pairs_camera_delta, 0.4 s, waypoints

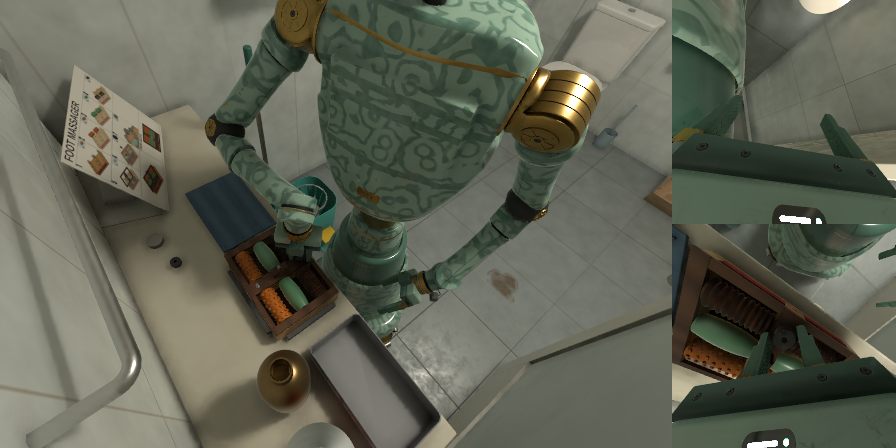R -97 84 868, -6 56 82, 99 11 0, 36. L 151 230 1032, -80 39 46, -20 54 -82, 110. Base. Camera 1606, 6 -56 -83

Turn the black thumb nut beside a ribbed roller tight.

R: position x=+0 y=+0 z=+0 rotation rx=+3.5 ry=-28.5 rz=-41.5 | base forward=+0 left=+0 turn_left=+0.0
